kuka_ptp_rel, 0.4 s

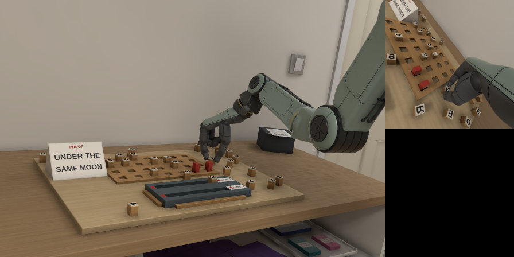R joints 19 22 81 25 -74 -43, 683 -106 47, 0 0 -100, 92 39 0, 5, tips 20 39 149, 21 73 151, 8 52 90, -13 49 80. Torso joints 751. Camera -211 729 398, 75 -62 -22, -61 -78 12

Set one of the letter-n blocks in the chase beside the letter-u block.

PTP_REL {A1 -1.68, A2 -3.10, A3 10.45, A4 -3.09, A5 -4.79, A6 7.48}
GRIP(0.0)
SET_thumb({thumb_x 1.0, thumb_y 8.4, thumb_z -2.7})
SET_index({index_x 1.3, index_y -6.5, index_z -2.6})
SET_middle({middle_x 0.1, middle_y 0.1, middle_z -5.5})
SET_ring({ring_x 0.0, ring_y -0.3, ring_z -3.7})
